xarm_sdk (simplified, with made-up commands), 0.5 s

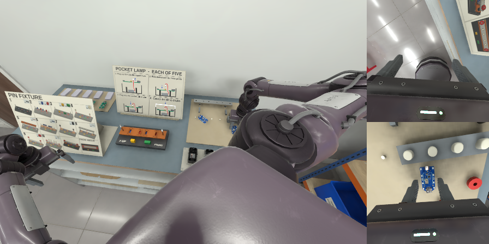R 180 -609 31, 0 0 -100, -86 -51 0, 42. L 621 128 107, 0 0 -100, 0 -100 0, 110. Base. Head -49 52. Camera 103 -60 680, 40 -47 -79, -76 -65 0
right.set_servo_cartesian([180.5, -609.5, 31.4, 179.8, 0.0, -59.4])
right.set_gripper_position(325)
left.set_servo_cartesian([620.8, 128.2, 106.6, -179.9, 0.1, 0.0])
left.set_gripper_position(850)
base.move(0.0, 0.0, 0.0)
head.move(-49.5, 51.7)

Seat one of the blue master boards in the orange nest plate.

right.set_servo_cartesian([180.4, -610.5, 17.8, 179.8, 0.0, -59.4])
left.set_servo_cartesian([620.9, 128.1, 106.6, -179.9, 0.1, 0.0])
base.move(-0.1, 0.0, 0.0)
